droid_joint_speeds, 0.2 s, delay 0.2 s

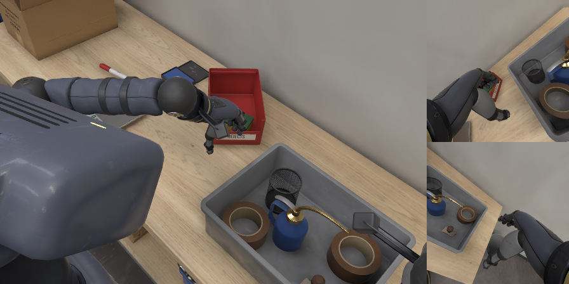R joints 106 67 -94 133 -112 79 -112, 461 -232 320, 0 0 -100, 100 0 0, 96, tips 15 -12 123, 21 106 124, 4 106 125, -13 107 122, -28 104 102. L joints 54 57 -54 123 42 -79 55, 529 230 225, 8 1 -100, -100 4 -8, 72, tips 15 -3 124, 21 -91 126, 4 -91 125, -13 -91 122, -28 -92 108. Torso joints 831. Camera 59 -197 903, 48 48 -74, 72 -69 3

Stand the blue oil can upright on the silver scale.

[0.00, 0.00, 0.00, 0.00, 0.00, 0.00, 0.01, 0.00, 0.000, 0.000, 0.000, 0.000, 0.000, 0.000, 0.000, 0.000, 0.000, 0.000, 0.000, 0.000, 0.000, 0.000, 0.000, 0.27, -0.63, -0.26, -0.30, -0.04, -0.17, 0.05, 0.24, 0.000, 0.000, 0.000, 0.000, 0.000, 0.000, 0.000, 0.000, 0.000, 0.000, 0.000, 0.000, 0.000, 0.000, 0.000, 0.001]
